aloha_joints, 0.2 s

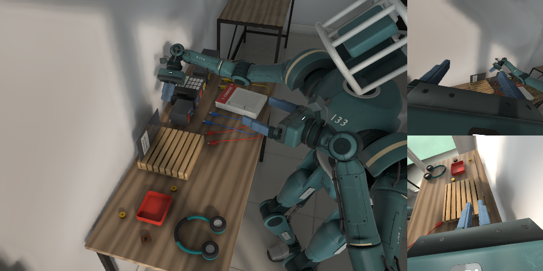R joints 40 51 7 45 -93 98 -83, 517 -516 182, 45 69 -57, 82 -57 -2, 15. L joints 75 50 -27 138 -104 58 26, 367 67 557, 57 -82 -7, -82 -55 -17, 110. Torso joints 412. Base. Camera 664 637 1112, -18 -68 -71, -96 28 -2
[1.306, 0.868, -0.472, 2.401, -1.811, 1.006, 0.458, 1.00, 0.698, 0.882, 0.121, 0.788, -1.619, 1.716, -1.446, 0.13, 0.412, 0.000, 0.000, 0.000]

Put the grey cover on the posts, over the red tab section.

[1.304, 0.868, -0.472, 2.402, -1.813, 1.004, 0.458, 1.00, 0.891, 0.843, 0.012, 0.578, -1.708, 1.696, -1.566, 0.13, 0.412, 0.000, 0.000, 0.000]
